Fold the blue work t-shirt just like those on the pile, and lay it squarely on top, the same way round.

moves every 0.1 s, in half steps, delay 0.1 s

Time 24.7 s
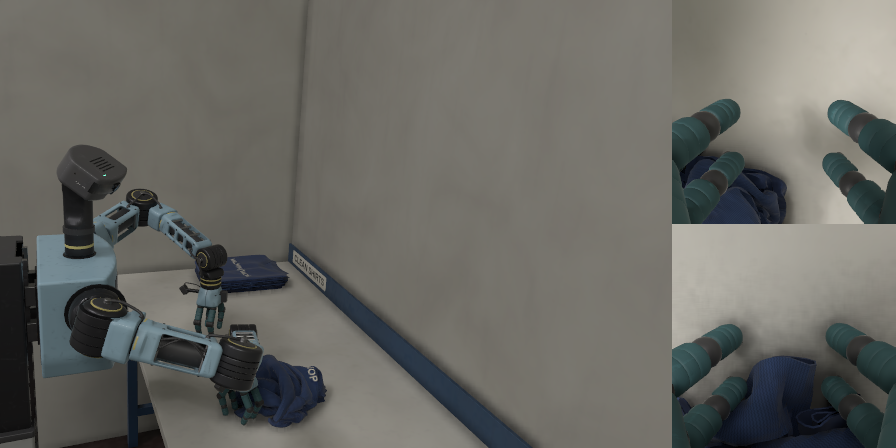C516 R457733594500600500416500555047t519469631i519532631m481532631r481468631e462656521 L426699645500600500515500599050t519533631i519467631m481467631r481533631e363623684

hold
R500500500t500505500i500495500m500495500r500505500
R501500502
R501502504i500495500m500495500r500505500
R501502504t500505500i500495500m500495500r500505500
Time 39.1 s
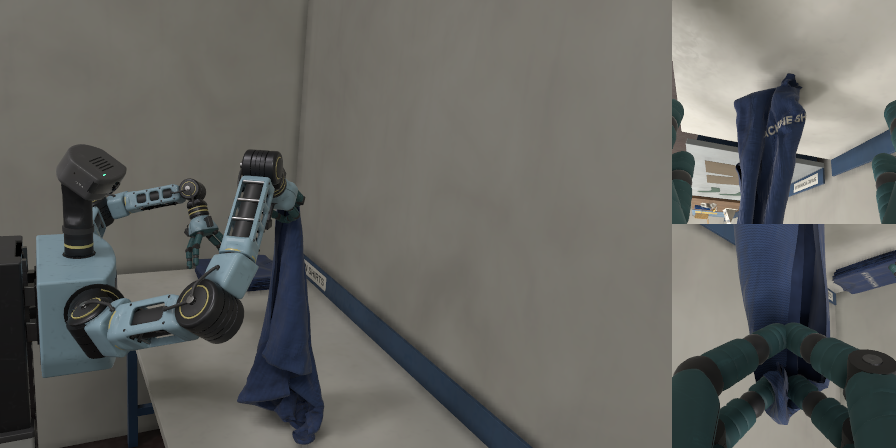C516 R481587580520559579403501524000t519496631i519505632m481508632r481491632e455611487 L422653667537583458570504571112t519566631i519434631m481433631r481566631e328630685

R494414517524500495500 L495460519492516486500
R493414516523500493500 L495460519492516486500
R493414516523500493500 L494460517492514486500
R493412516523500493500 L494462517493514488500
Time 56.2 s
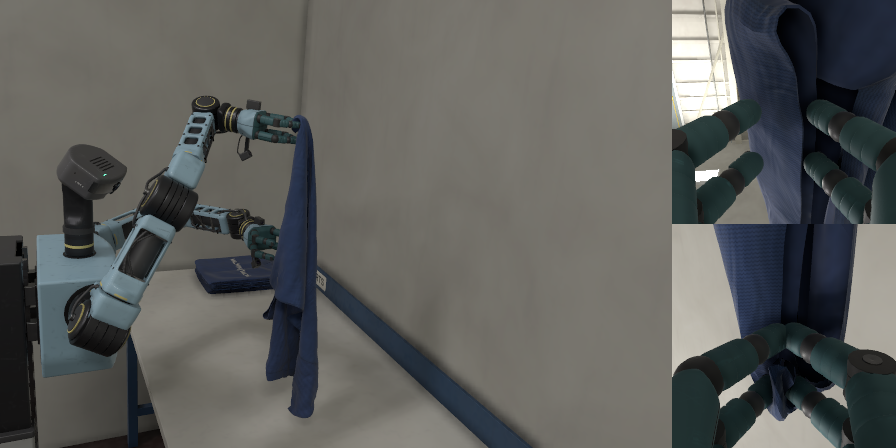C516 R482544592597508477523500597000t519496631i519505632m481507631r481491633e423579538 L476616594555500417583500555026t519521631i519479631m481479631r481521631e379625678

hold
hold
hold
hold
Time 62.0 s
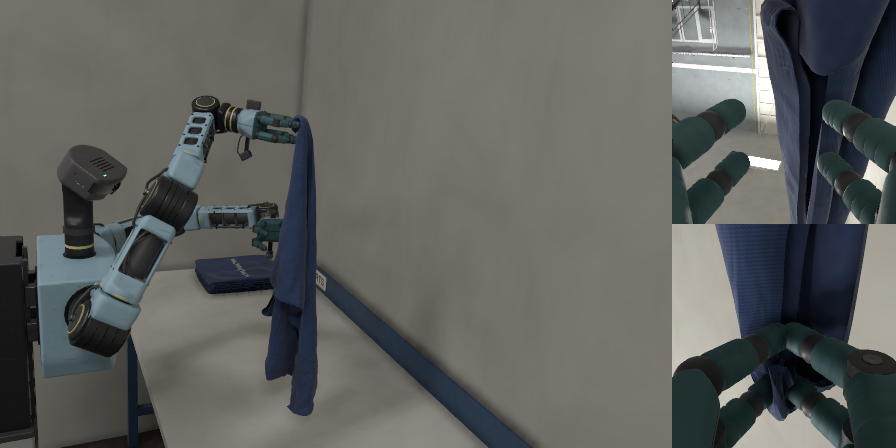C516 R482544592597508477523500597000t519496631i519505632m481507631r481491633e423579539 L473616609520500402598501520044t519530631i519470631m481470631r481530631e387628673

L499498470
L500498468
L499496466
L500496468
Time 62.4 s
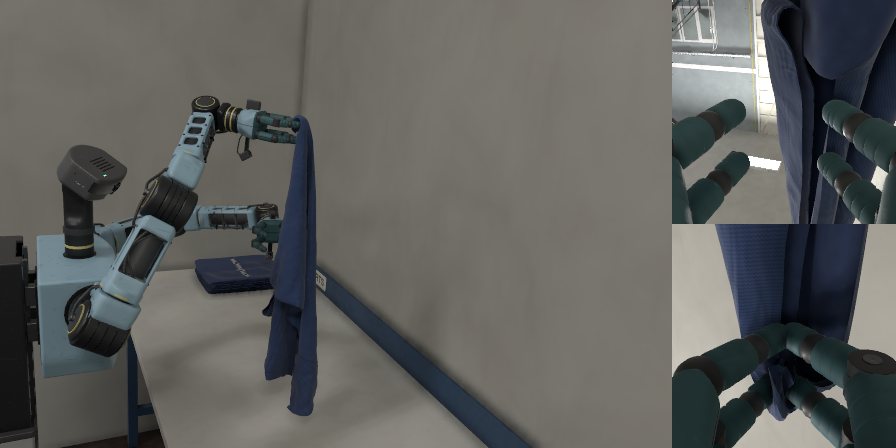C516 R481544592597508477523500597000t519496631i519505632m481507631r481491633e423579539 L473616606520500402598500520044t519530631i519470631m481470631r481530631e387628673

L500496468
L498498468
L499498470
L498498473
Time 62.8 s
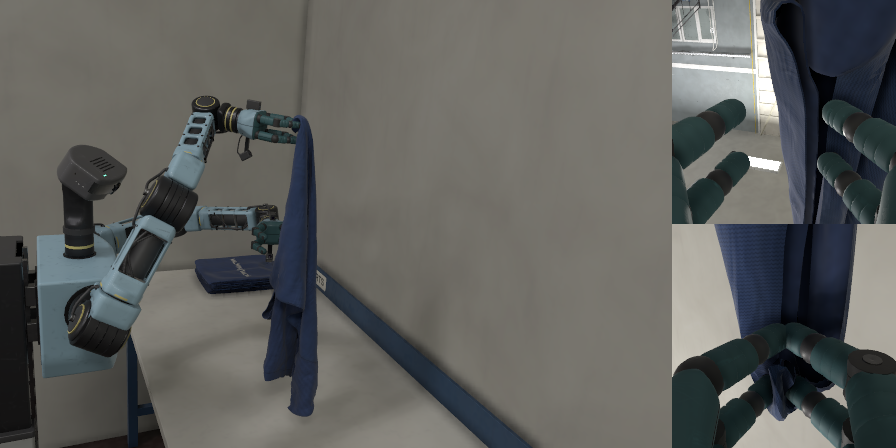C516 R482544592597508477523500597000t519496631i519505632m481507631r481491633e423579539 L474616601520500402598501520044t519530631i519470631m481470631r481530631e388628672

L499498475
L499498475
L499500475
L497500475
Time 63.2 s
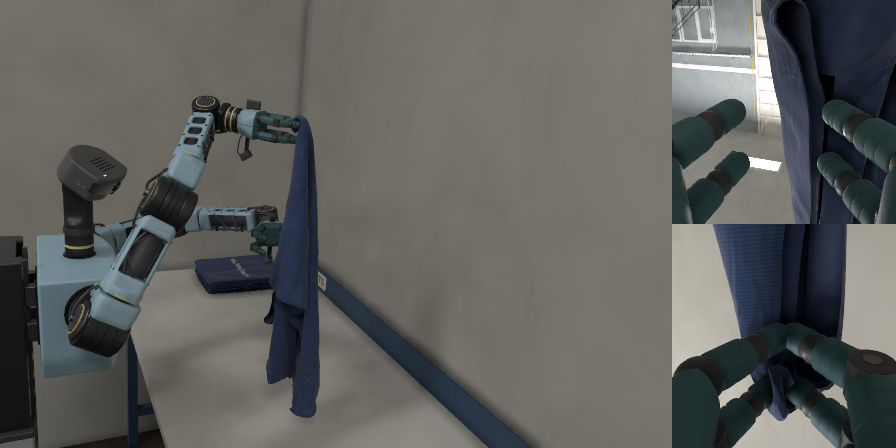C516 R482544592597508477523500597000t519496631i519505632m481507631r481491633e423579539 L474616597520500402598501520044t519530631i519470631m481470631r481530631e389628671

L497500475
L499498477
L499498477
L499498477
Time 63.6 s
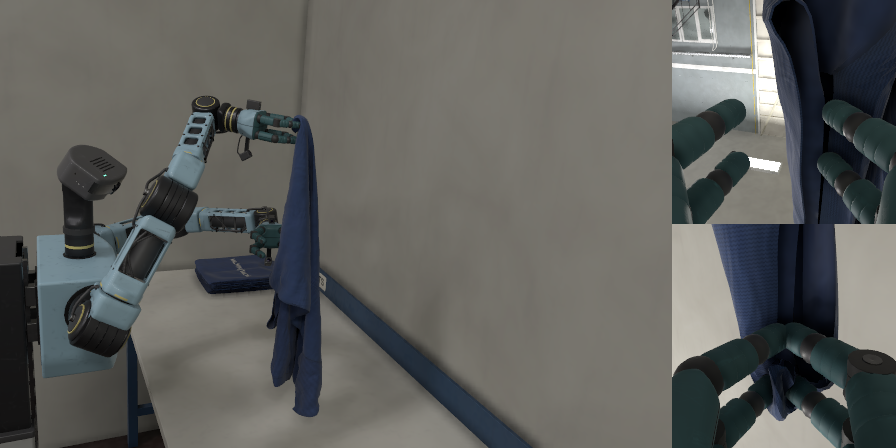C516 R482544592597508477523500597000t519496631i519505632m481507631r481491633e423579539 L474616593520500402598501520044t519530631i519470631m481470631r481530631e390627670

hold
hold
hold
L497500497
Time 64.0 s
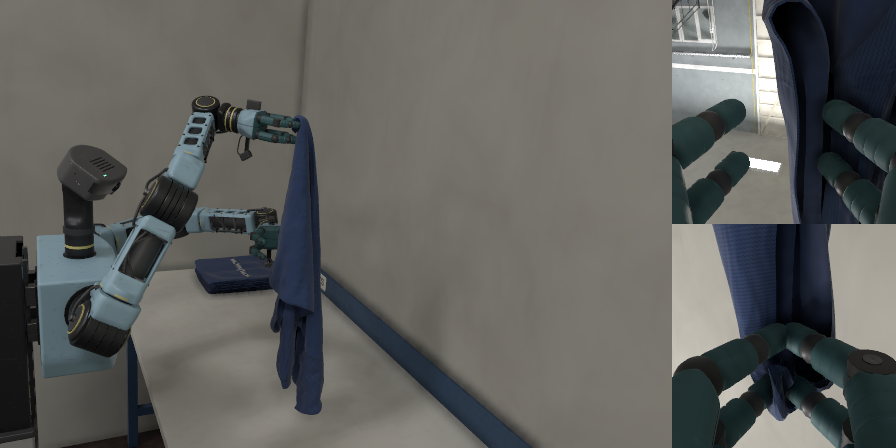C516 R482544592597508477523500597000t519496631i519505632m481507631r481491633e423579539 L474616591520500402598501520044t519530631i519470631m481470631r481530631e391627669

hold
hold
hold
hold
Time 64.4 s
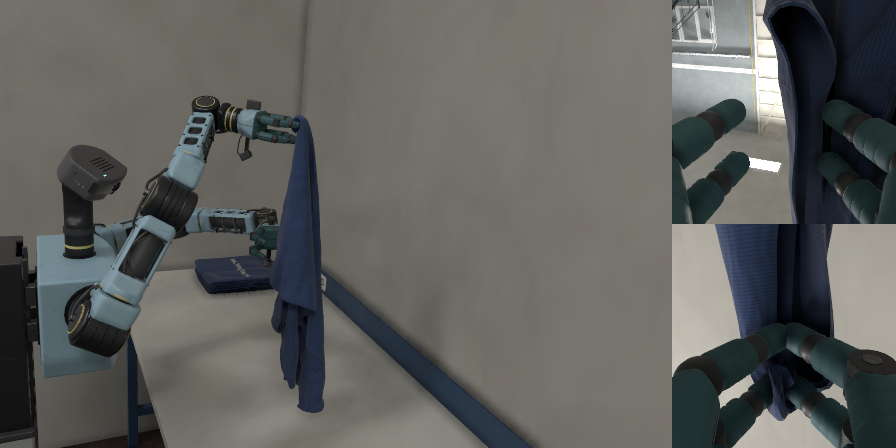C516 R482544592597508477523500597000t519496631i519505632m481507631r481491633e423579539 L474616591520500402598501520044t519530631i519470631m481470631r481530631e391627669

hold
hold
hold
hold
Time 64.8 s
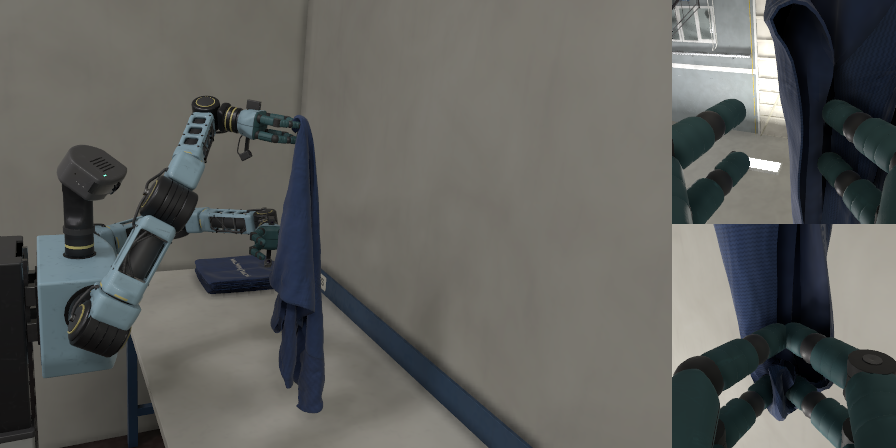C516 R482544592597508477523500597000t519496631i519505632m481507631r481491633e423579539 L474616591520500402598501520044t519530631i519470631m481470631r481530631e391627669

hold
hold
hold
Lt500502500i500498500m500498500r500502500
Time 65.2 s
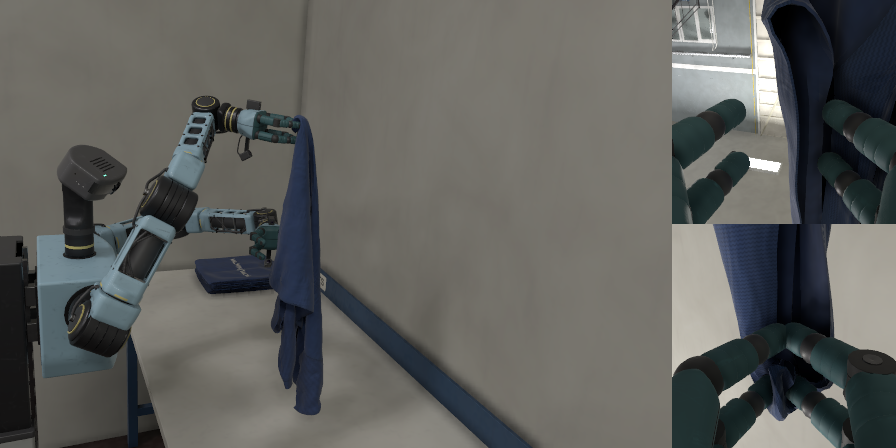C516 R482544592597508477523500597000t519496631i519505632m481507631r481491633e423579539 L474616591520500402598501520044t519530631i519470631m481470631r481530631e391627669

L499498498t500509500i500491500m500491500r500509500
L500498500
hold
L500500500
L500500500
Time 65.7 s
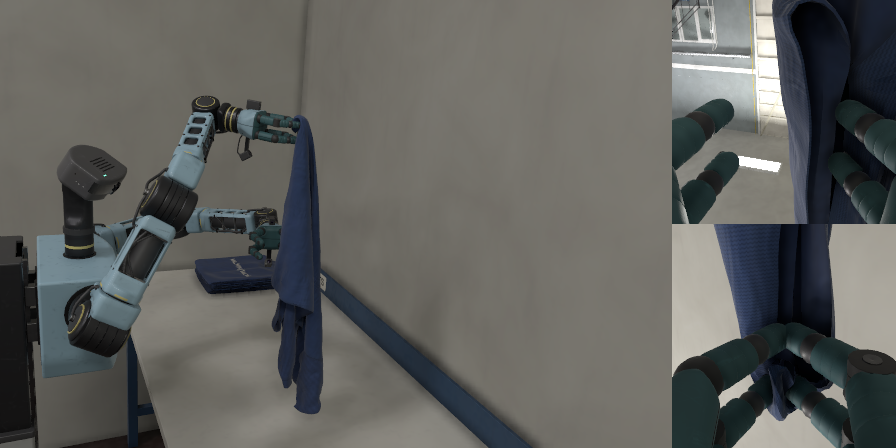C516 R482544592597508477523500597000t519496631i519505632m481507631r481491633e423579539 L474616591520500402598501520059t519538631i519462631m481462631r481538631e391627669

L501500502
hold
L501498497
L502498493
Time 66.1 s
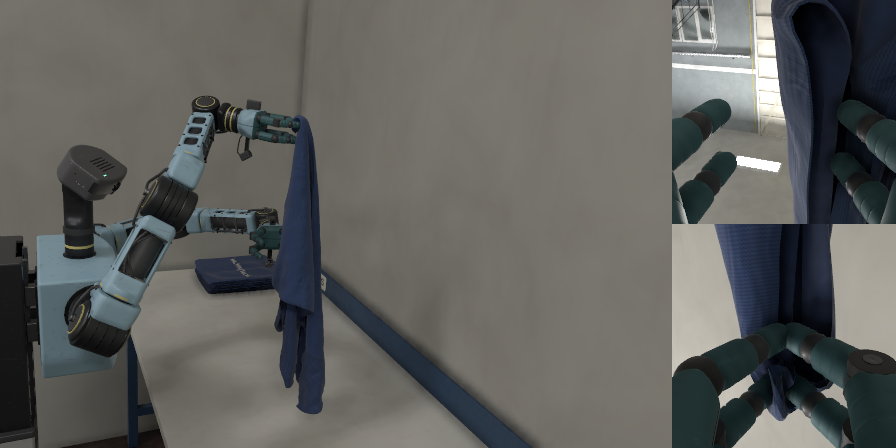C516 R482544592597508477523500597000t519496631i519505632m481507631r481491633e423579539 L475616592520500402598501520061t519539631i519461631m481461631r481539631e391627669

L500498489
L499498487
L499498487
L498500490
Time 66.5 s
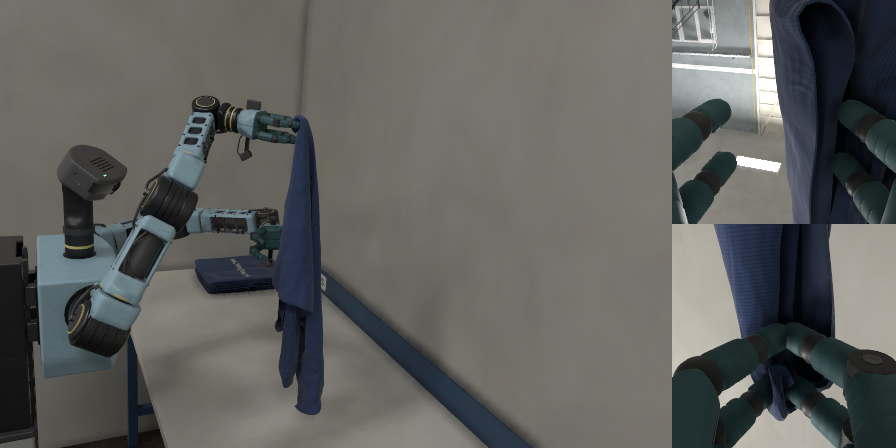C516 R482544592597508477523500597000t519496631i519505632m481507631r481491633e423579539 L475616591520500402598501520061t519539631i519461631m481461631r481539631e392627669

L499500492
hold
hold
hold
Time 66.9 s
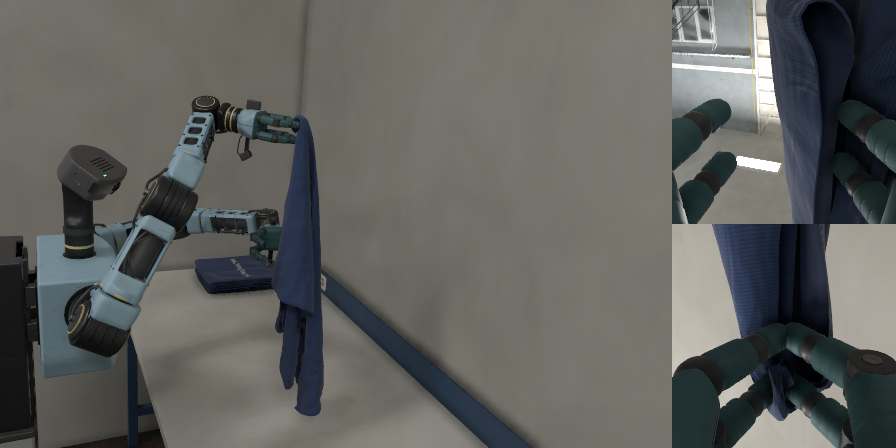C516 R482544592597508477523500597000t519496631i519505632m481507631r481491633e423579539 L475616590520500402598501520061t519539631i519461631m481461631r481539631e392627668

hold
hold
hold
hold
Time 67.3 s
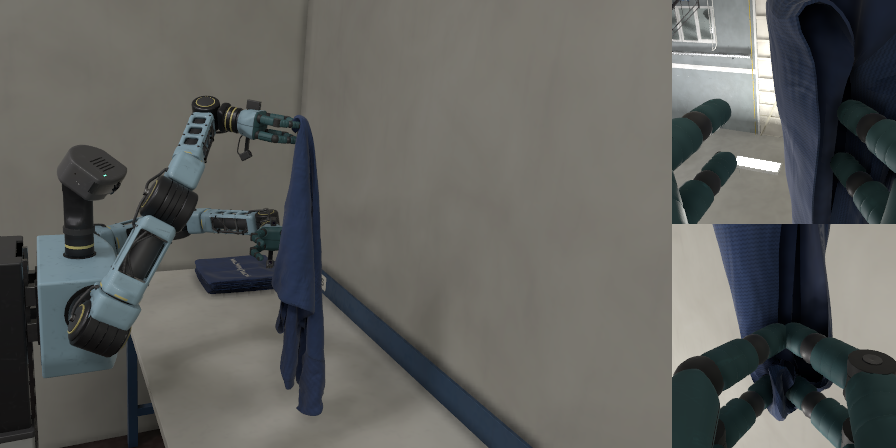C516 R482544592597508477523500597000t519496631i519505632m481507631r481491633e423579539 L475616589520500402598501520061t519539631i519461631m481461631r481539631e392627668

hold
hold
hold
hold
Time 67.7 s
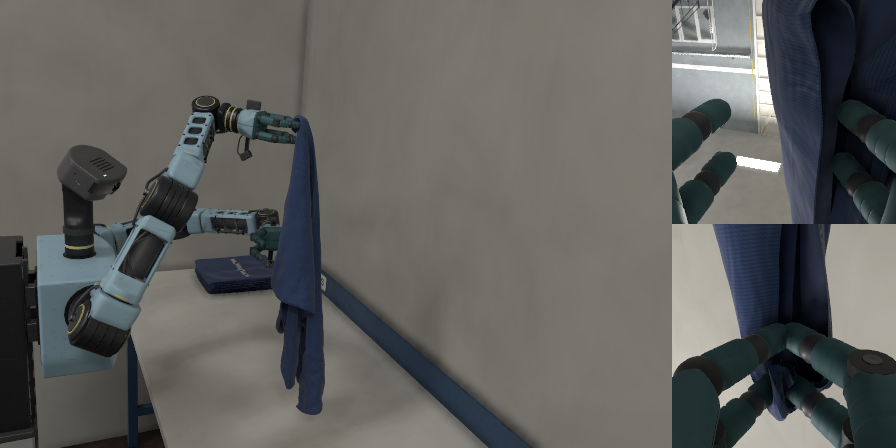C516 R482544592597508477523500597000t519496631i519505632m481507631r481491633e423579539 L475616589520500402598501520061t519539631i519461631m481461631r481539631e392627668

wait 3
L497502497
L497508497
L497512497
L499514496
L499514498
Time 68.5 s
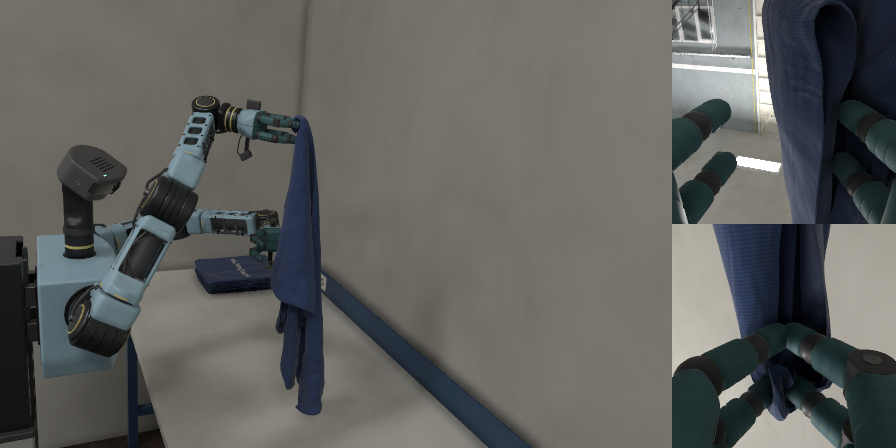C516 R482544592597508477523500597000t519496631i519505632m481507631r481491633e423579539 L475617589520500402598500520061t519539631i519461631m481461631r481539631e392628668

L499512496
L499512496
L497512497
L497514497
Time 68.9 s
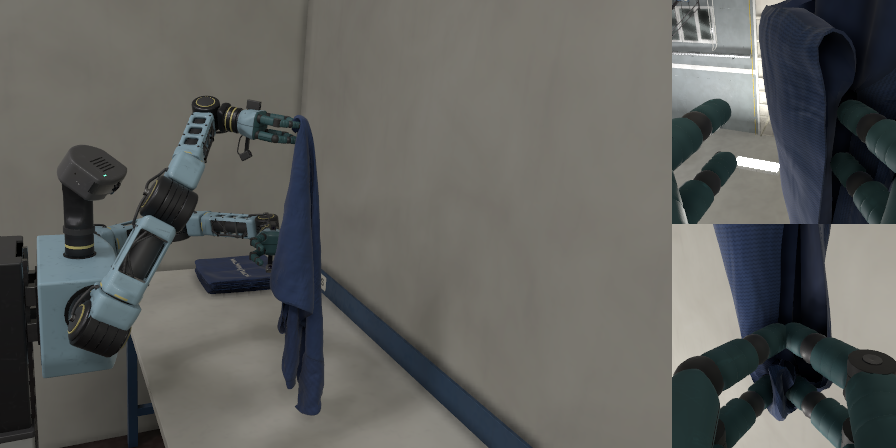C516 R482545592597508477523500597000t519496631i519505632m481507631r481491633e423579539 L475619589520500402598501520061t519539631i519461631m481461631r481539631e392629669

L497514497
L499514496
L499514496
L499514496e505498496
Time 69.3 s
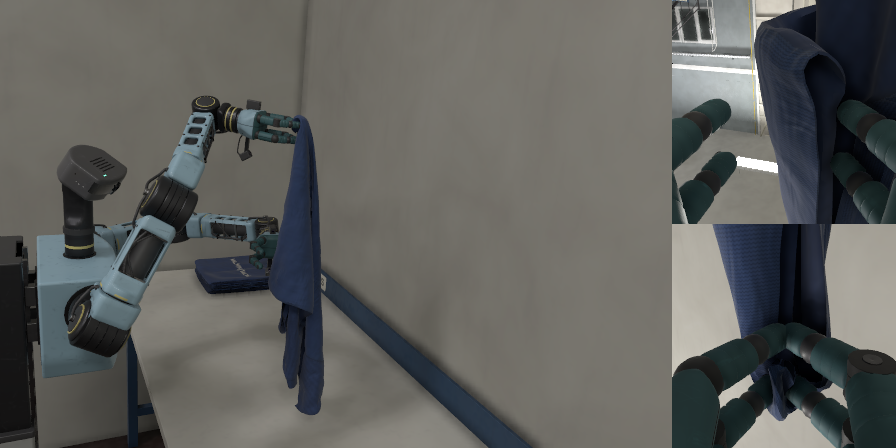C516 R482544592597508477523500597000t519496631i519505632m481507631r481491633e423579539 L475621589520500402598500520061t519539631i519461631m481461631r481539631e392630669

Re496498501 L499512496e503500497
hold
L497504497
hold
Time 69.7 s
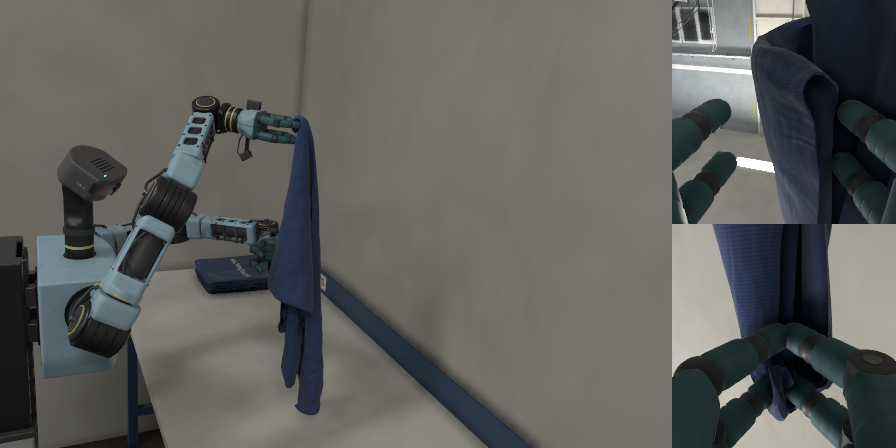C516 R482545592597508477523500597000t519496631i519505632m481507631r481491633e422579538 L475623589520500402598501520061t519539631i519461631m481461631r481539631e392631669

hold
hold
hold
hold
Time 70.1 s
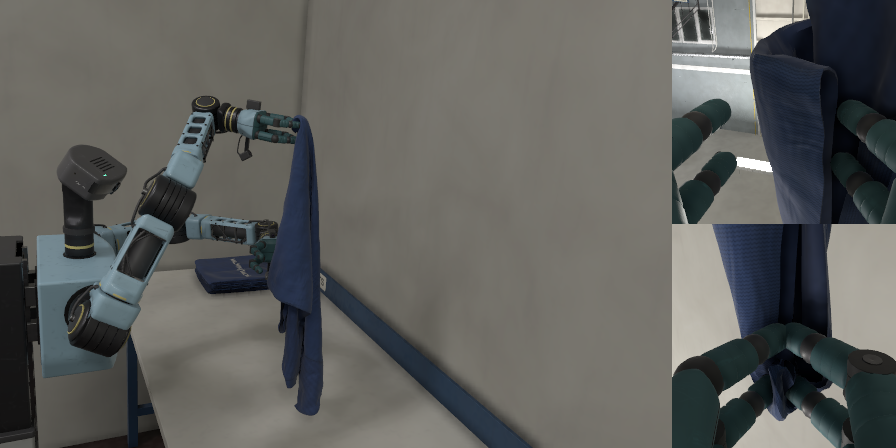C516 R482544592597508477523500597000t519496631i519505632m481507631r481491633e422578538 L475624589520500402598501520061t519539631i519461631m481461631r481539631e392631669

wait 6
Lt500499500i500501500m500501500r500499500
Lt500495500i500505500m500505500r500495500
L499498498
Lt500495500i500505500m500505500r500495500
Lt500495500i500505500m500505500r500495500
Lt500495500i500505500m500505500r500495500
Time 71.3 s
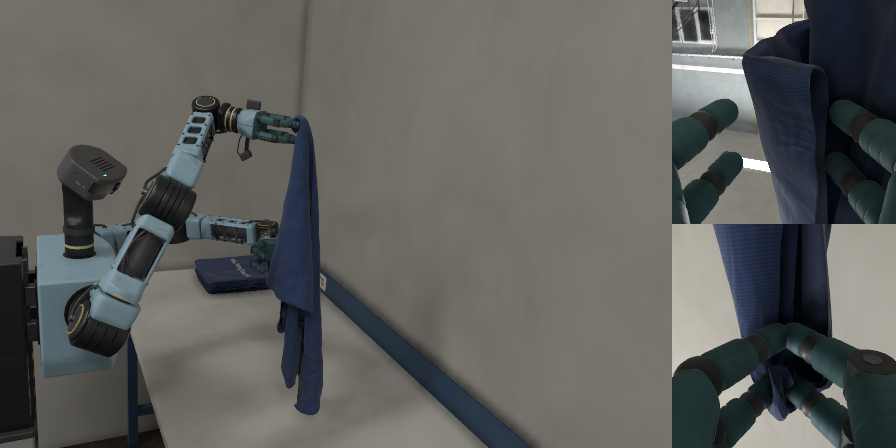C516 R482544592597508477523500597000t519496631i519505632m481507631r481491633e422578538 L475624589520500402598501520051t519533631i519466631m481466631r481534631e392631669

Lt500495500i500505500m500505500r500495500
Lt500495500i500505500m500505500r500495500
Lt500495500i500506500m500506500r500494500
Lt500494500i500506500m500506500r500494500
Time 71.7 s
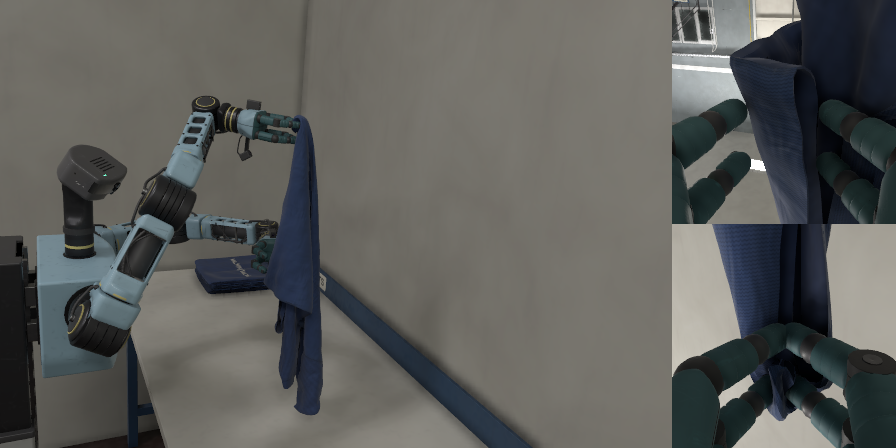C516 R482544592597508477523500597000t519496631i519505632m481507631r481491633e422578538 L475624589520500402598501520039t519527631i519472631m481472631r481528631e392631669

Lt500494500i500506500m500506500r500494500
Lt500494500i500506500m500506500r500494500
Lt500494500i500506500m500506500r500494500
Lt500494500i500506500m500506500r500494500
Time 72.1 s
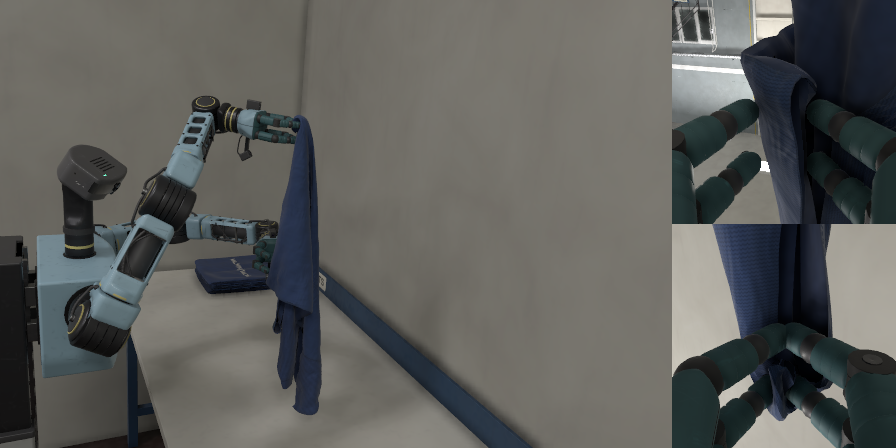C516 R482544592597508477523500597000t519496631i519505632m481507631r481491633e422578538 L475624589520500402598501520025t519520631i519479631m481479631r481521631e392631669

Lt500494500i500506500m500506500r500494500
Lt500494500i500506500m500506500r500494500
Lt500494500i500506500m500506500r500494500
Lt500494500i500506500m500506500r500494500
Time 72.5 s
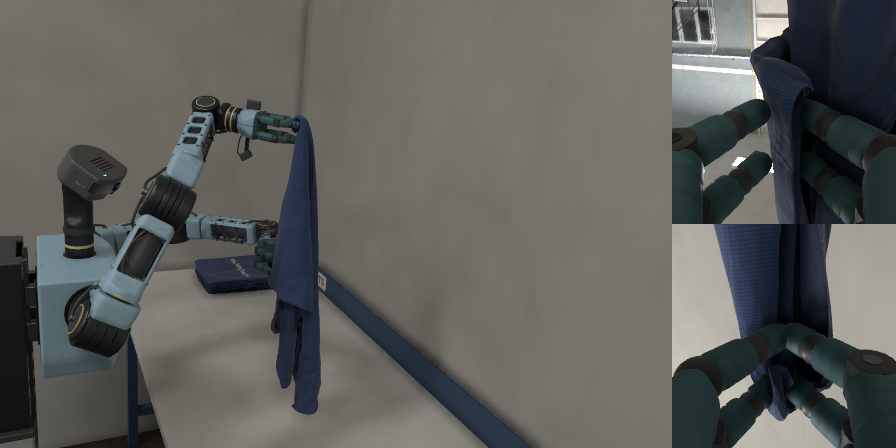C516 R482544592597508477523500597000t519496631i519505632m481507631r481491633e422578538 L475624589520500402598501520011t519512631i519485631m481485631r481515631e392631669

Lt500494500i500506500m500506500r500494500
Lt500494500i500506500m500506500r500494500
Lt500494499i500507499m500506499r500494499
Lt500493499i500508499m500507499r500493499
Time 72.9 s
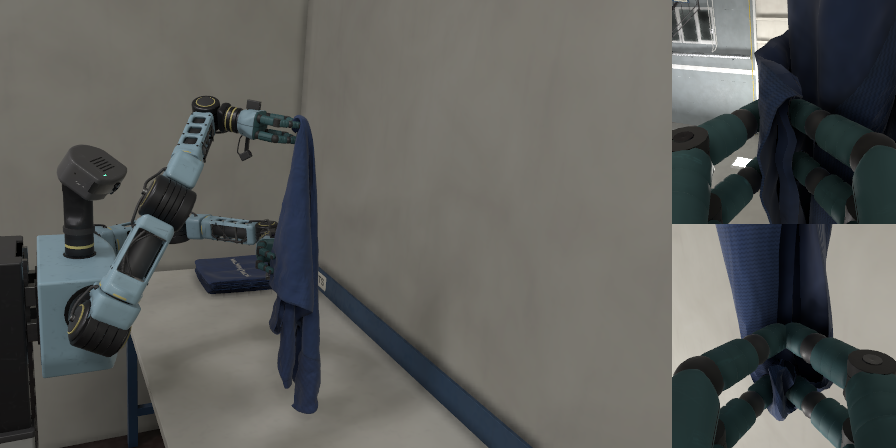C516 R482544592597508477523500597000t519496631i519505632m481507631r481491633e422578538 L475624589520500402598501520003t519507632i519489633m481490632r481510632e392631669

Lt500497499i500504498m500508499r500492499
Lt500497499i500506498m500504499r500496499
Lt500486493i500522489m500520490r500481490
Lt500477487i500535479m500533479r500468479
Lt500471481i500542469m500540469r500461470
L499500496
Lm500539470
L500500496
hold
L500498496
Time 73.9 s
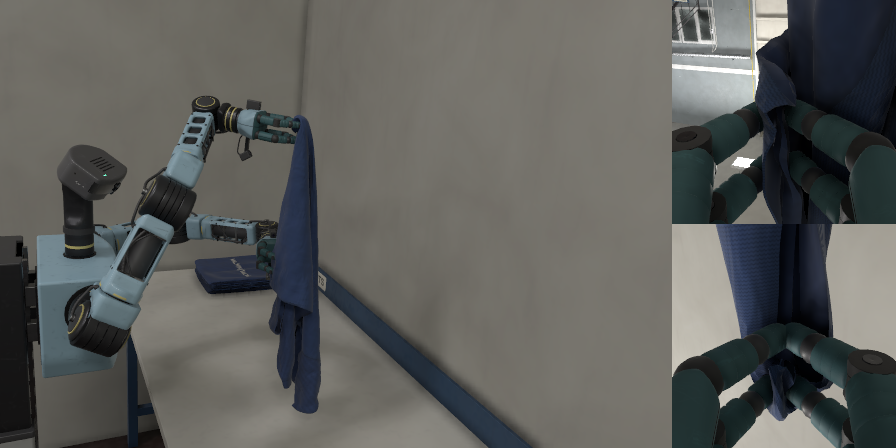C516 R482545592597508477523500597000t519496631i519505632m481507631r481491633e422578538 L476624589520500402598501520000t518506632i519490633m481492632r481507632e393631669

hold
L500498496
hold
hold
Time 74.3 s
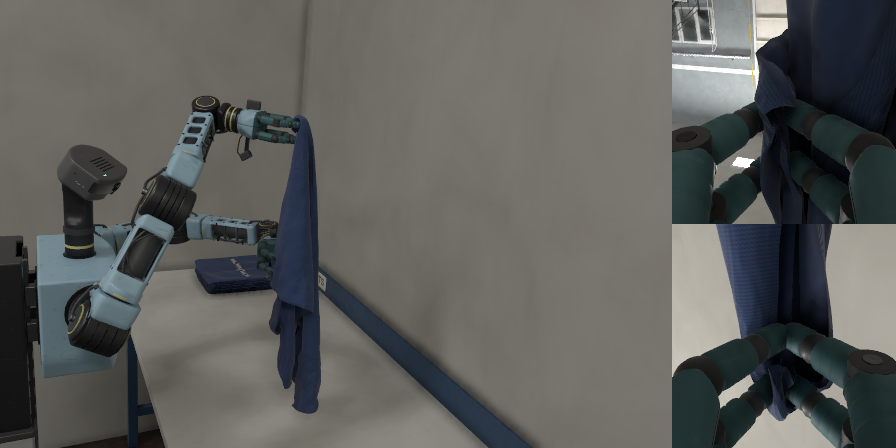C516 R482544592597508477523500597000t519496631i519505632m481507631r481491633e422578538 L476624589520500402598501520000t518506632i519489633m481492632r481507632e393631668

L500500496
hold
hold
L500498496
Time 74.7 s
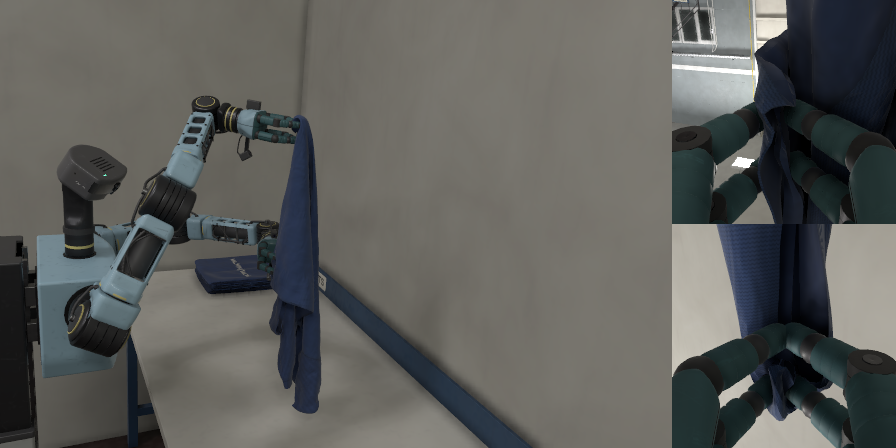C516 R482544592597508477523500597000t519496631i519505632m481507631r481491633e422578538 L476624588520500402598501520000t518505632i519489633m481492632r481508632e393631668

L500498496
L500498496
hold
L500500496
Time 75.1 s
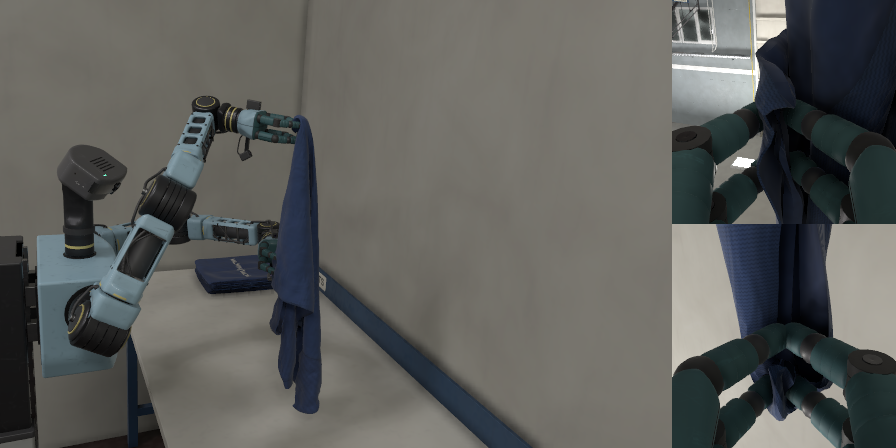C516 R482544592597508477523500597000t519496631i519505632m481507631r481491633e422578538 L477624588520500402598501520000t518505632i519489633m481493632r481508632e394631668

hold
L500500496
L500498496
hold
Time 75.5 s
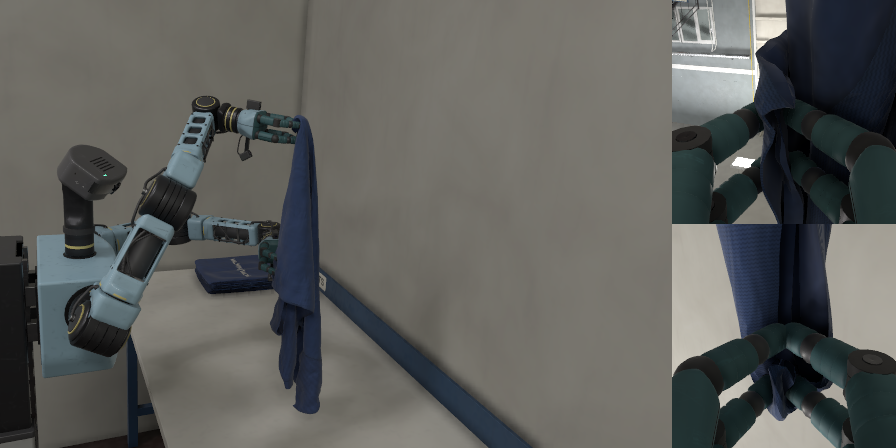C516 R482545592597508477523500597000t519496631i519505632m481507631r481491633e422578538 L477624588520500402598501520000t518505632i519489633m481493632r481508632e394631667

hold
hold
hold
hold
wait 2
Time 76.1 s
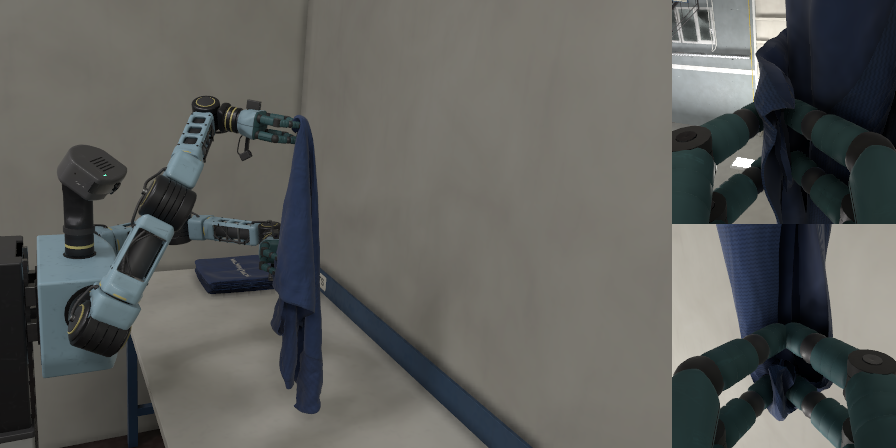C516 R482545592597508477523500597000t519496631i519505632m481507631r481491633e422578538 L478624588520500402598501520000t518505632i519489633m481493632r481507632e394631667

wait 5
R497494497e501496504 L497494499e503494497
R497482497e501484504 L497482499e503484497
R497466497e501468504 L497466499e503468497
R497450497e500456506 L497450497e503454497
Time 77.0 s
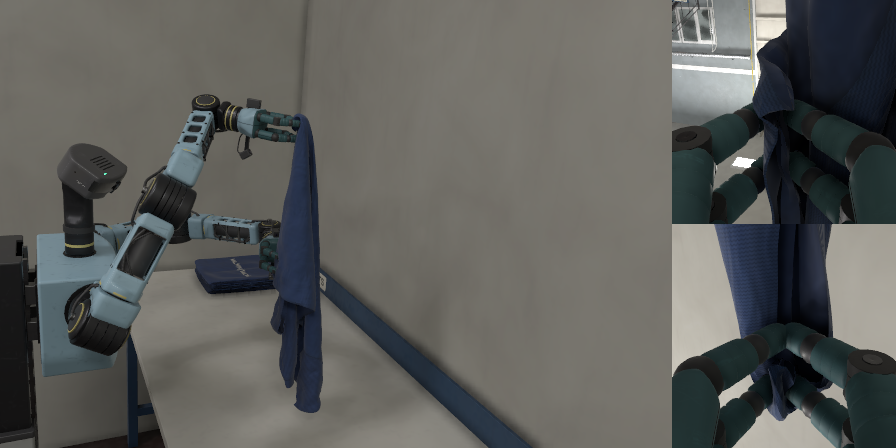C516 R482543592597508477523500597000t519496631i519505632m481507631r481491633e422578538 L478622588520500402598501520000t518505632i519489633m481493632r481507632e394630667

R497436497e496450512 L497436497e505444496
R499432496e496448512 L497432497e505442496
R499436496e497448510 L497436499e505442496
R499444496e501448504 L499444498e503446497
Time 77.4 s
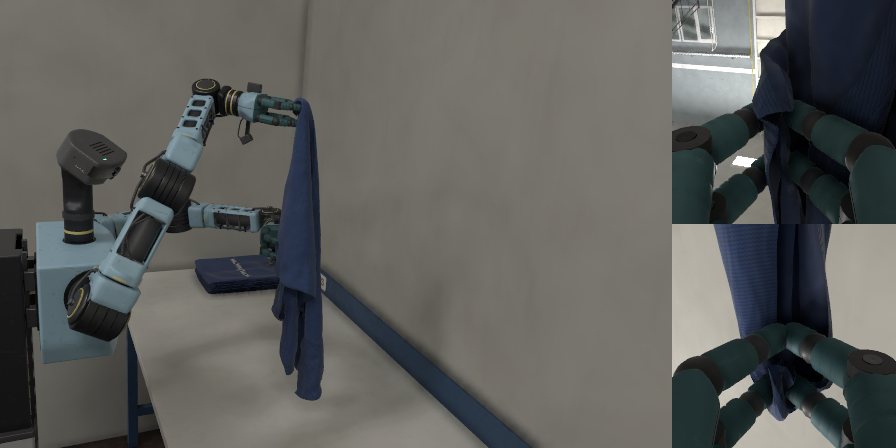C516 R482533592597508477523499597000t519496631i519505632m481507631r481491633e421570539 L477613588520500402598501520000t518505632i519489633m481493632r481507632e394622667

R497446497e501448504 L499446496e503448497
R497446497e501448504 L499446496e503448497
R497446497e503448503 L497446497e503448497
R497444497e502448506 L497444497e503446497
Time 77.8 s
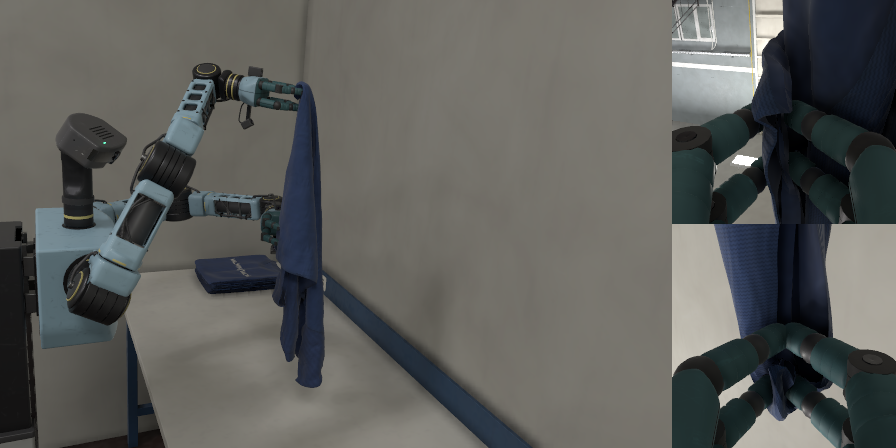C516 R482525592597508477523500597000t519496631i519505632m481507631r481491633e421562540 L478604588520500402598501520000t518505632i519489633m481493632r481507632e394613667

R497444497e501448504 L497444497e503446497
R499446496e503448503 L497446499e503448497
R497446497e501448504 L497446499e503448497
R499448496e503448503 L497448499e503450497
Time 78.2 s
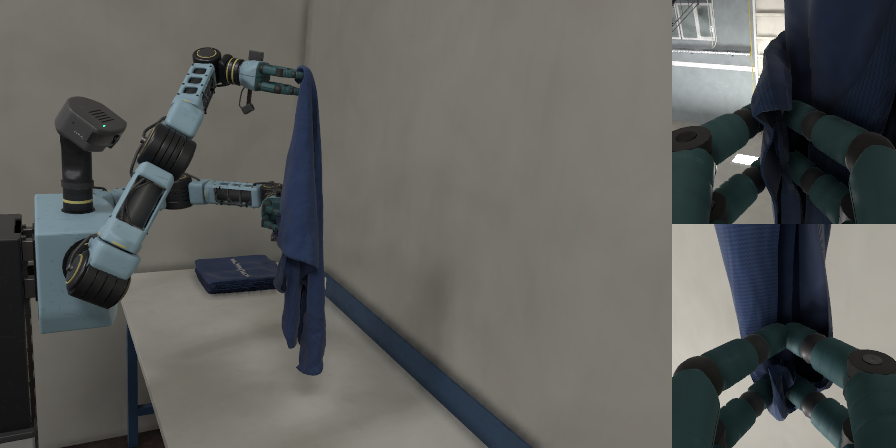C516 R482516592597508477523500597000t519496631i519505632m481507631r481491633e421553540 L478595588520500402598501520000t518505632i519489633m481493632r481507632e394604667

R497448497e503448501 L497448497e503450497
R497456497e507446495 L497456497e504452499
R496468495e509456494 L497468497e504464499
Re507474497 Le503480497
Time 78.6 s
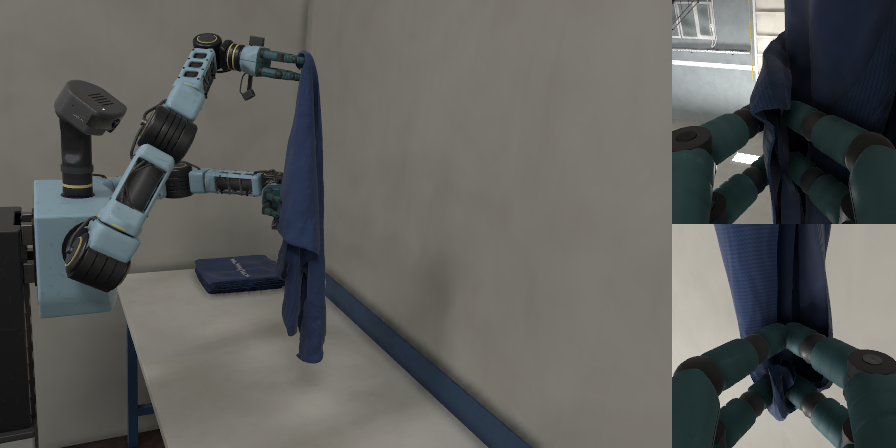C516 R481508592597508477523500597000t519496631i519505632m481507631r481491633e421544539 L477588588520500402598501520000t518505632i519489633m481493632r481507632e394596667

R499492496
hold
hold
hold
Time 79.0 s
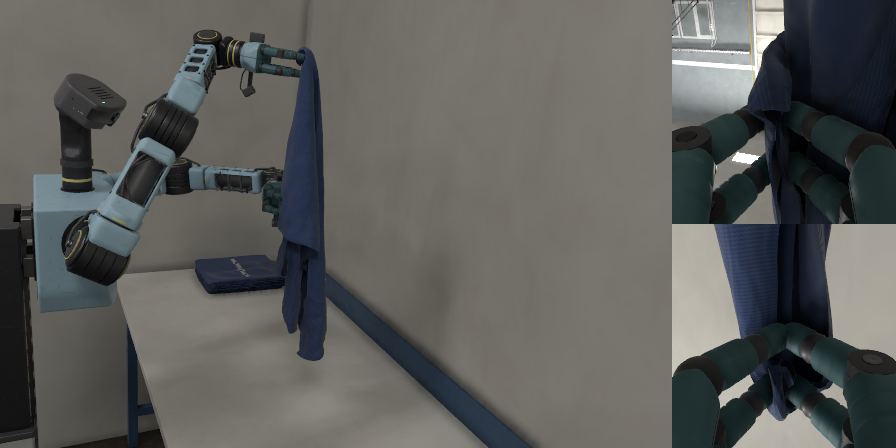C516 R482507592597508477523500597000t519496631i519505632m481507631r481491633e422541538 L478587588520500402598501520000t517505632i519489633m481493632r481507632e394593667

hold
hold
hold
B500500498
B500500489
